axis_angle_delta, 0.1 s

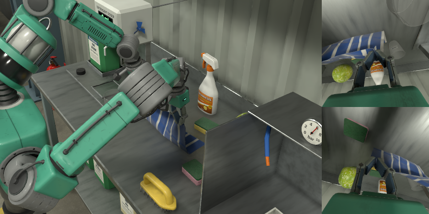R 572 -130 180, 13 -3 -99, -21 98 -6, 2. L 569 118 183, 28 0 -96, -2 100 0, 3. Base. Camera -67 -1011 950, 45 71 -55, 84 -54 0

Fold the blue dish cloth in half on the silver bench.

right position: -3.7 -0.1 -3.2; rotation: 0.21 0.53 -0.82 8.5; gripper: 0.0
left position: -3.8 -0.1 -3.2; rotation: 0.06 1.00 0.00 3.1; gripper: 0.0
base: 0.0 0.0 0.0
